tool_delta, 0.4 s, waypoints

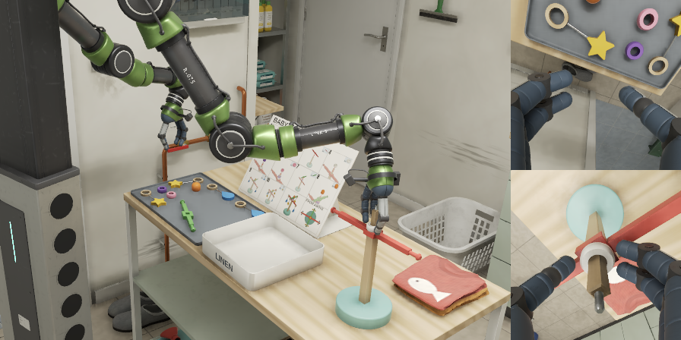R 310 699 1302, -1 100 1, -14 -2 99, 38, tips 0 -28 145, 12 27 147, -12 27 146. L -268 800 2039, 0 100 0, -59 0 -81, 44, tips 0 31 145, 12 -30 146, -12 -30 146. Base. Camera 964, 1 40 92, 100 -3 0

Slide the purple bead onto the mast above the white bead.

R506524417503493489500t500500500i500499500m500500500 L503515523502500456497t500499500i500502501m500502501 B500500500
